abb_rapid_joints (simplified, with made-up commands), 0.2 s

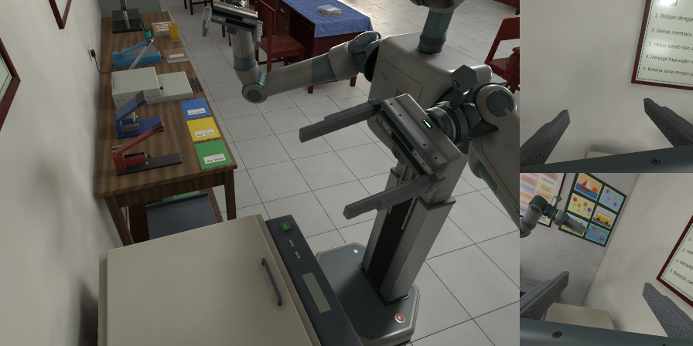R joints 57 29 3 116 -81 82 -20, 565 -161 1515, 32 95 -7, 92 -29 26, 128. L joints 66 74 -19 136 52 -80 -114, 579 419 1527, 99 2 -16, 6 -97 25, 128. Torso joints 868. Camera 792 746 1844, -24 -72 -65, -95 32 0
T_ROB_R: MoveAbsJ [57.3,29.1,3.1,116.1,-81.4,82.0,-19.7], v10, fine, tool0;
T_ROB_R: g_MoveTo 128.0;
T_ROB_L: MoveAbsJ [65.7,73.7,-19.2,136.1,52.4,-80.0,-114.5], v10, fine, tool0;
T_ROB_L: g_MoveTo 128.0;
Set_torso [867.7];

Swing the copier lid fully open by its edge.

T_ROB_L: MoveAbsJ [55.3,74.9,-19.2,136.5,46.6,-78.3,-102.4], v300, fine, tool0;
